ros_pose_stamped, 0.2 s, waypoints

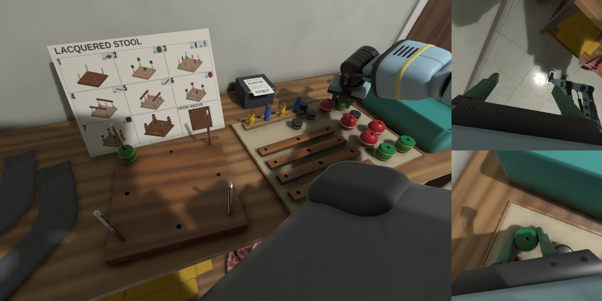R 427 -786 31, 15 -47 -87, -95 -31 0, 41. L 303 548 156, 0 0 -100, 0 -100 0, 110. Base. Head -39 47. Camera 192 -50 462, 53 -43 -73, -63 -78 0
right_pose: {position: {x: 0.4272, y: -0.7856, z: 0.0310}, orientation: {x: 0.783, y: -0.566, z: 0.207, w: 0.152}}
right_gripper: {position: 0.0406}
left_pose: {position: {x: 0.3032, y: 0.5475, z: 0.1561}, orientation: {x: -1.000, y: -0.001, z: 0.000, w: 0.000}}
left_gripper: {position: 0.1100}
base: {forward: 0.0000, left: 0.0000, turn_left: 0.000}
head: {pan: -0.679, tilt: 0.819}

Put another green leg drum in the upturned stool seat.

right_gripper: {position: 0.0012}
left_pose: {position: {x: 0.3032, y: 0.5477, z: 0.1560}, orientation: {x: -1.000, y: -0.001, z: 0.000, w: 0.000}}
base: {forward: -0.0001, left: -0.0001, turn_left: 0.000}
head: {pan: -0.678, tilt: 0.819}
